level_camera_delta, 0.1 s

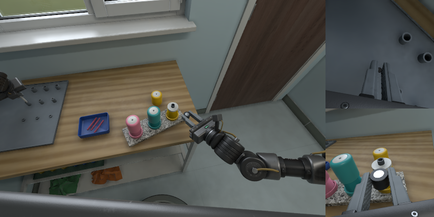R 105 554 361, -56 23 79, 82 0 58, 27. L -724 600 517, -35 86 38, 74 0 68, 7. Base. Camera 691, 0 81 58, 100 0 0

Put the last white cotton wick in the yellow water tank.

R500500500500500500473 L500496500500500500497 B500500500
